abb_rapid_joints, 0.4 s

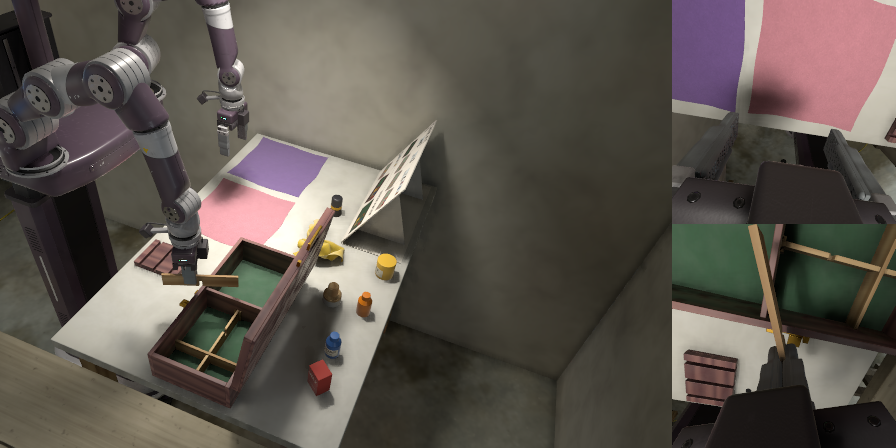R joints 1 50 6 109 1 15 -25, 440 -193 138, 0 1 -100, 40 -92 0, 5. L joints 19 10 35 123 1 11 -20, 302 270 210, 1 0 -100, -1 -100 0, 94. Torso joints 827. Base. Camera 958 -878 1060, -19 73 -66, 93 34 11
T_ROB_R: MoveAbsJ [0.8,49.6,6.1,108.8,1.3,15.2,-25.5], vmax, fine, tool0;
T_ROB_R: g_MoveTo 5.1;
T_ROB_L: MoveAbsJ [18.6,10.1,35.5,123.3,0.9,10.7,-20.1], vmax, fine, tool0;
T_ROB_L: g_MoveTo 94.0;
Set_torso [827.4];
Set_base [0.0,0.0,0.0];

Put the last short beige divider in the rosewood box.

T_ROB_R: MoveAbsJ [4.1,54.5,3.2,99.6,1.0,22.3,-13.3], vmax, fine, tool0;
T_ROB_R: g_MoveTo 0.1;
T_ROB_L: MoveAbsJ [18.6,10.1,35.5,123.3,0.8,10.7,-20.0], vmax, fine, tool0;
